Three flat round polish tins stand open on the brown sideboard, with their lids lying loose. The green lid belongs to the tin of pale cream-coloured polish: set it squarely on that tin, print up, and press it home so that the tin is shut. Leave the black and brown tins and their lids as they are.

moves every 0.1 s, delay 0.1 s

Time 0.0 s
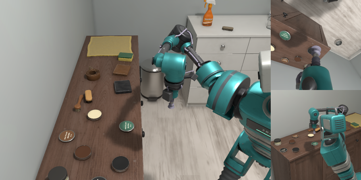C537 R530657427500600500571500430040e543620495

hold
R497501502500502500500
R493503505500504500500
R486507511500506500500
R478512518500509500500
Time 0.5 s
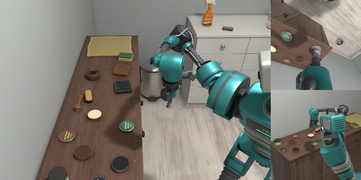C537 R526659429500600500567500426040e545620497

R472516523500511500500
R468519526500512500500
R467521528500511501500
R467522528500511501500
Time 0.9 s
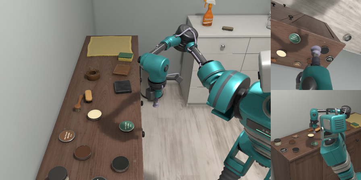C537 R513667441500600500553499415040e551622500

R467524527501511500500
R468527526501511500500
R469529524500512501500
R471531523500512501500
